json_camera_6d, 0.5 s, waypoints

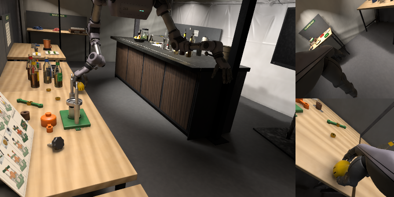R -480 -89 1516, -11 93 35, -89 7 -45, 49, tips 15 14 124, 23 78 126, 5 78 125, -12 41 57, -27 38 53. L 470 -128 1404, -11 93 35, -45 -36 82, 96, tips 15 12 123, 26 -105 124, 5 -106 125, -16 -106 122, -40 -102 103. Base. Camera 548, 11 -93 -35
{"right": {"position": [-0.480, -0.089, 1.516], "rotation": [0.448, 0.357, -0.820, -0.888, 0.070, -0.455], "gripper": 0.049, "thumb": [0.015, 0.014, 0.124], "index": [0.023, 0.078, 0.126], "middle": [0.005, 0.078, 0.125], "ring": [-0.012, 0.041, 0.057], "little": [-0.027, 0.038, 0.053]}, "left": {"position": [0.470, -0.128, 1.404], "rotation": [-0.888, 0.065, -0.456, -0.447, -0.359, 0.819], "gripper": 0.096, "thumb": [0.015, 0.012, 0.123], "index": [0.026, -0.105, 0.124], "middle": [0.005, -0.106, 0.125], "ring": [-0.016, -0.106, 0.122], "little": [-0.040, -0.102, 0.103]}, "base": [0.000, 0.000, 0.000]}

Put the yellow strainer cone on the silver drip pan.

{"right": {"position": [-0.430, -0.102, 1.402], "rotation": [0.616, 0.336, -0.713, -0.781, 0.138, -0.610], "gripper": 0.034, "thumb": [0.016, 0.031, 0.122], "index": [0.022, 0.068, 0.125], "middle": [0.005, 0.068, 0.123], "ring": [-0.011, 0.041, 0.057], "little": [-0.027, 0.039, 0.052]}, "left": {"position": [0.470, -0.129, 1.403], "rotation": [-0.888, 0.065, -0.456, -0.447, -0.358, 0.820], "gripper": 0.096, "thumb": [0.015, 0.012, 0.123], "index": [0.026, -0.105, 0.124], "middle": [0.005, -0.106, 0.125], "ring": [-0.016, -0.106, 0.122], "little": [-0.040, -0.102, 0.103]}, "base": [0.000, 0.000, 0.000]}
